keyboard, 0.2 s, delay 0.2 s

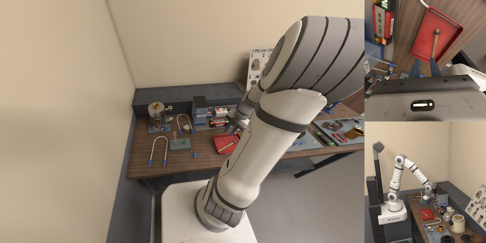R 259 541 406, -20 98 -7, 60 7 -80, 25. Camera 657, 0 75 67, 100 0 0

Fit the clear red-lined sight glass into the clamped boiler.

> a37 r7 s3 i5 q3 l5 z4
